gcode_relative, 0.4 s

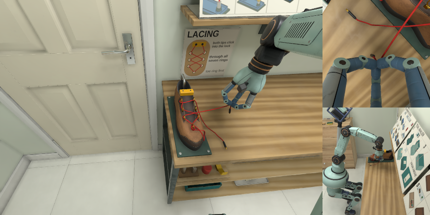R 451 -92 926, -3 20 -98, 97 22 2, 0, tips 0 -6 134, 7 4 135, -7 3 134. Base. Head -5 46. Camera 91 203 1305, 70 -6 -72, -8 -100 0

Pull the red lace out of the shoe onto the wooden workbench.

G91 G1 X7.0 Y-88.5 Z-29.1 A-9.3 B-4.3 C-3.5 S0.0
